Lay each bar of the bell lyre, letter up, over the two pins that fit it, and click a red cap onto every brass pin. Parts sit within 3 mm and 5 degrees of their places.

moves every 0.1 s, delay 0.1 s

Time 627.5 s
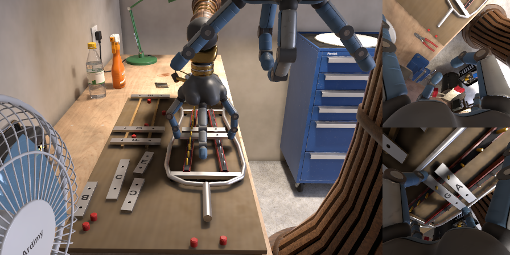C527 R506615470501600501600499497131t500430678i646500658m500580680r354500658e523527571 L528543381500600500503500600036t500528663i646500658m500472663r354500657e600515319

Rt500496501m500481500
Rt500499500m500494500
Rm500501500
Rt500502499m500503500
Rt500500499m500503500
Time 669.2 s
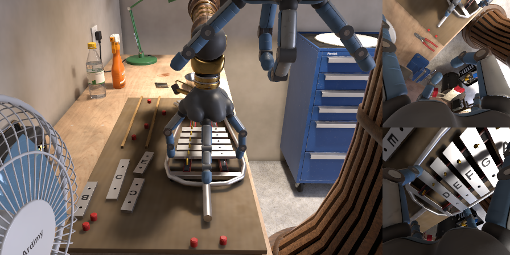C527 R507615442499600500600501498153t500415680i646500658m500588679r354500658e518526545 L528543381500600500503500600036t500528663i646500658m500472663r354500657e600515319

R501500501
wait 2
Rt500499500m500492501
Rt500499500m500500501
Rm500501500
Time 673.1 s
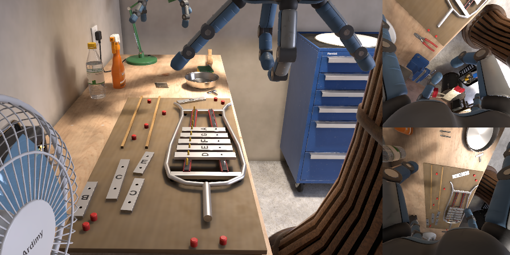C527 R473550569500600499576500436172t500404679i646500658m500596679r354500658e555495633 L528543381500600500503500600036t500528663i646500658m500472663r354500657e600515319

R486495553501508500500e512493510
R486496553500508501500e511492509
R486497552500508501500
R487498553501508500500
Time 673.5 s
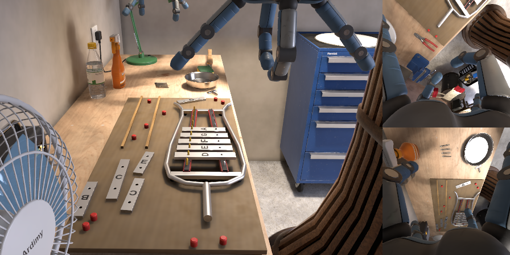C527 R467549592500600499568500427172t500404679i646500658m500596679r354500658e561491637 L528543381500600500503500600036t500528663i646500658m500472663r354500657e600515319

R487498552501508500500
R487499551501508501500e502495502
R488500548501508501500e500494501
R489500543501507501500e496495499
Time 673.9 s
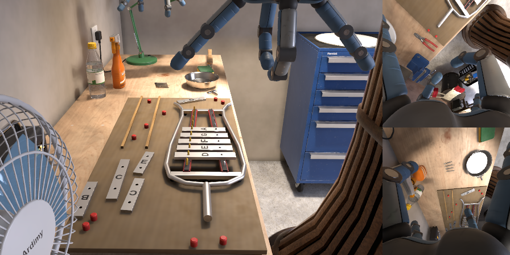C527 R461549615500600499559499419172t500404679i646500658m500596679r354500658e563490639 L528543381500600500503500600036t500528663i646500658m500472663r354500657e600515319

R491501535501506501500e495497498
R493502528501505501500e495497498
R495502519
R498502512501502500500
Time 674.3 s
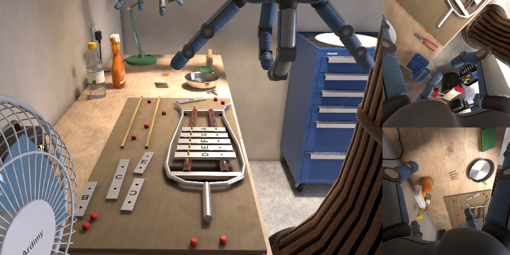C527 R458550628500600499553499415172t500404679i646500658m500596679r354500658e562488639 L528543381500600500503500600036t500528663i646500658m500472663r354500657e600515319

R500501505
R501500501
R501500499
hold
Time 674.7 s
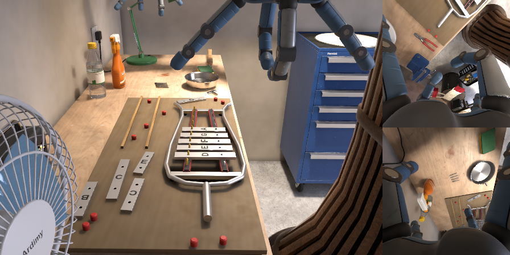C527 R457550629500600500552500414172t500404679i646500658m500596679r354500658e561488638 L528543381500600500503500600036t500528663i646500658m500472663r354500657e600515319

R501499499
hold
hold
R501499498
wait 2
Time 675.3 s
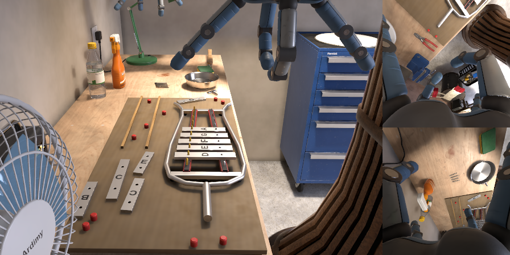C527 R457550629500600500552500414172t500404679i646500658m500596679r354500658e561488638 L528543381500600500503500600036t500528663i646500658m500472663r354500657e600515319

hold
L501500500
L502502500501500500500
L503507502502501500500
L504512503503501500500
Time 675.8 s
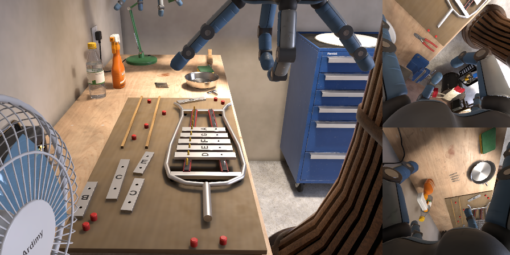C527 R457550629500600500552500414172t500404679i646500658m500596679r354500658e561488638 L528544381500600501503499600036t500528663i646500658m500472663r354500657e601517319

L505516505504502500500
L506520507504502500500
L506523510505503500500
L507526513507504501500e515528515
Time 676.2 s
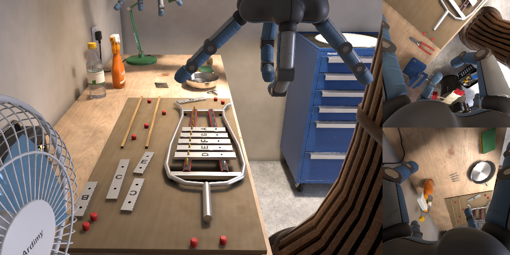C527 R457550629500600500552500414172t500404679i646500658m500596679r354500658e561488638 L530552385501600507506493600036t500528663i646500658m500472663r354500657e607524322

L507529516508504501500e518532518
L507530519508504502500e518532520
L506529522508504503500e518532522
L505528526509505503500e517533525
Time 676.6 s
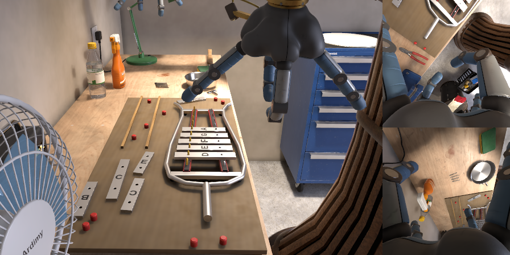C527 R457550629500600500552500414172t500404679i646500658m500596679r354500658e561488638 L533565393500598519513482597036t500528663i646500658m500472663r354500657e616538331

L504527529509505504500e516533528
L502525531509505505500e515533529
L500521532509505506500e513531531
L498517533508505507500e511529532
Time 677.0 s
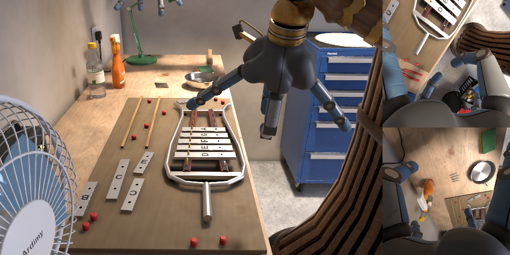C527 R457550629500600500552500414172t500404679i646500658m500596679r354500658e561488638 L533576406496595532522470593036t500528663i646500658m500472663r354500657e624552343

L496514533508505508500e509527533
L495511533508505508500e507525532
L494508531507504507500e504522531
R501498499 L493504529506503507500e502520529
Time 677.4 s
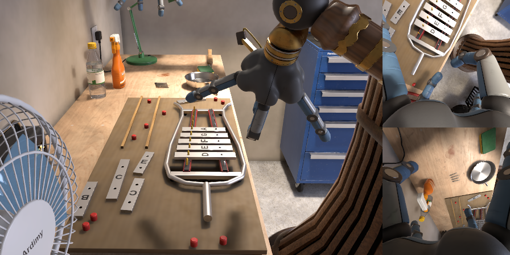C527 R457550629500600500552500414172t500404679i646500658m500596679r354500658e561488638 L531582422489589544533462586036t500528663i646500658m500472663r354500657e628563357

L492502526505503507500e501517526
L493501522504503507500e500514523
L494500517503503506500e499512519
L495498513503502505500e498509515
